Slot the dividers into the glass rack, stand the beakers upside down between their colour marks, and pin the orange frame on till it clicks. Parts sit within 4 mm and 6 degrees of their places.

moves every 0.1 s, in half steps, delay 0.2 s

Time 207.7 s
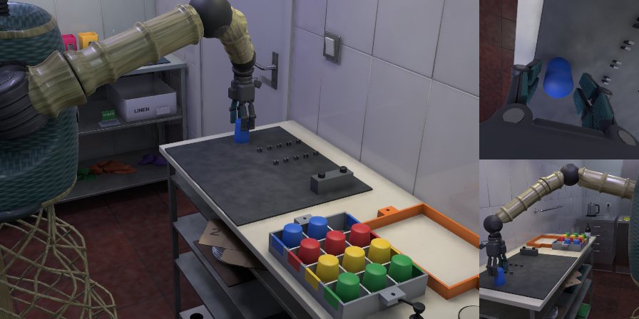C526 R500687720501600500545500411067e476574617

hold
R500502500
R500498500
R500486500
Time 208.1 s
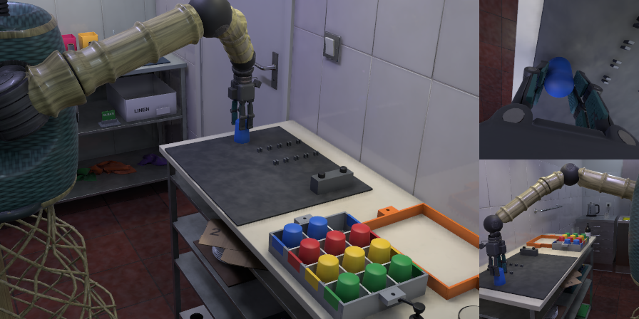C526 R500687720501600500545499411045e476573617

R500470498
R504448490
R509434476e504460464
R520440449e516460443
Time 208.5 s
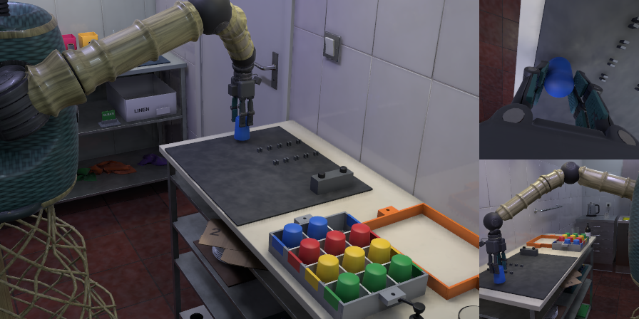C526 R501679718501600500545500411045e475569615

R533456425e519458429
R538476408e523464419
R540490400e524474415
R542498396e522478413
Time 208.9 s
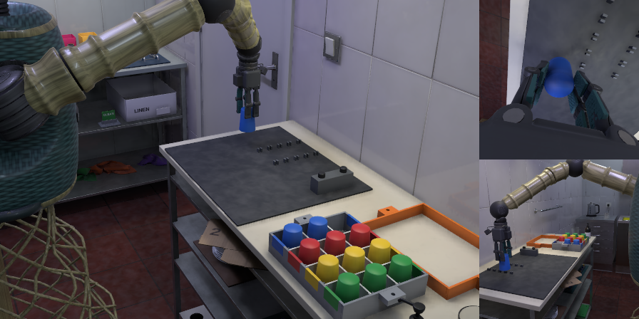C526 R507671704501600500545500411045e479560600

R542498396e520480413
R542498396e518484413
R542500396e514486413
R542500396e510488415
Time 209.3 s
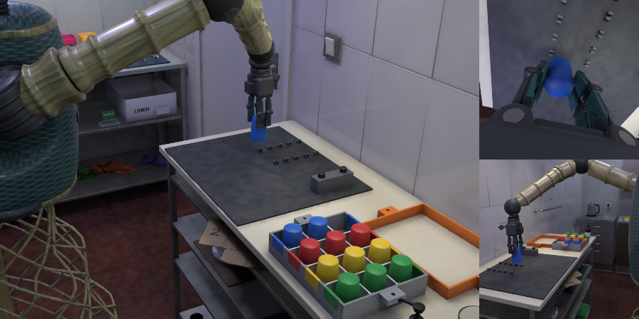C526 R517671678501600500545500411045e484555581

R542498396e508490416
R542498396e506494414
R540500398e504496416
R542500398e502498416
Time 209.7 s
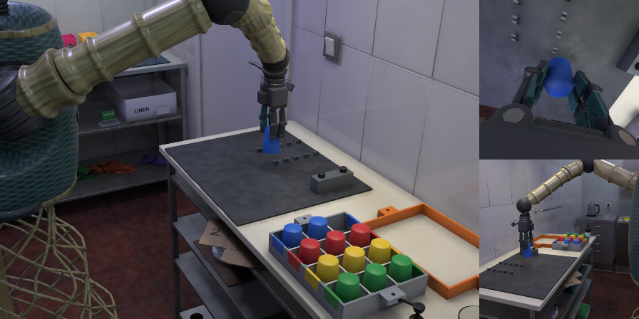C526 R526671654501600500545500411045e486553561

R542498398e499498418
R542498396e497502418
R540500396e495504418
R540500396e493504422
